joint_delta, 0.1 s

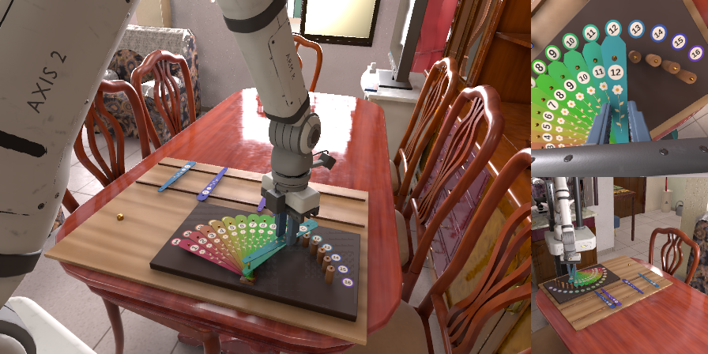R joints 7 32 117 0 31 -167, 524 -54 91, 0 0 -100, -34 -94 0, 20. Torso joints 482. Base. Camera 76 -258 513, 75 43 -51, 51 -86 3

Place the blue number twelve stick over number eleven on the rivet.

R500501502501498500495 B500500500
